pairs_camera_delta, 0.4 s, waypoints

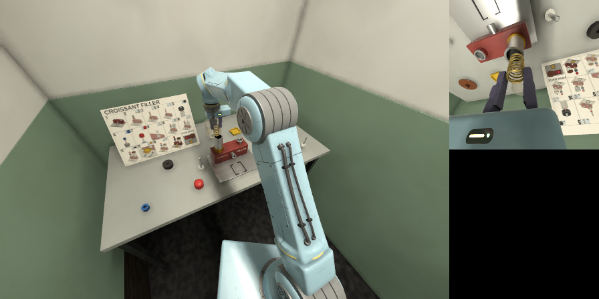R -52 -105 687, 0 71 70, -94 24 -24, 27. Base. Head 5 45. Camera 647, 0 -70 -71

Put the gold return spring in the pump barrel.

position x=+6 y=+1 z=+1 rotation rx=+0.0 ry=-2.1 rz=-2.1 grip=-5 | base forward=+0 left=+0 turn_left=+0.0 | head pan=-0.9 tilt=-0.5
